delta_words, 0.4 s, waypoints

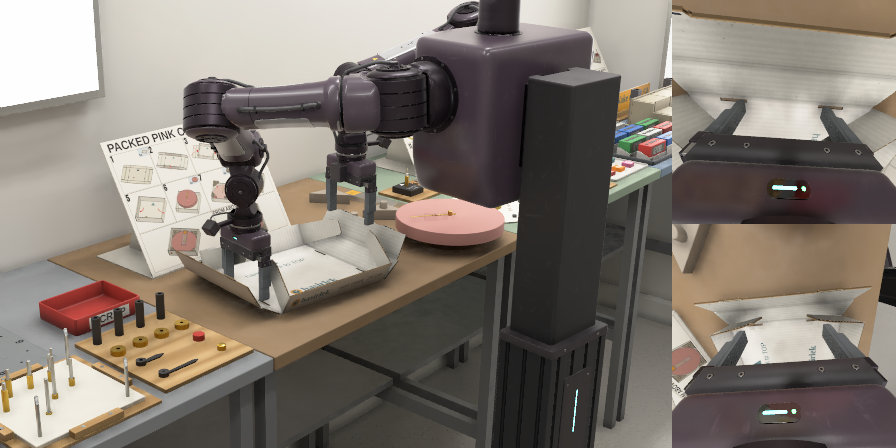R 37 689 2025, 0 100 0, 65 0 -76, 110. L -173 787 1848, 0 100 0, -65 0 76, 110. Base. Camera 802, 0 33 94, 100 -1 0

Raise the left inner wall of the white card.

R left 2 down 2 away 1 tipaway 0 L left 1 down 10 tipaway 0 B500500501
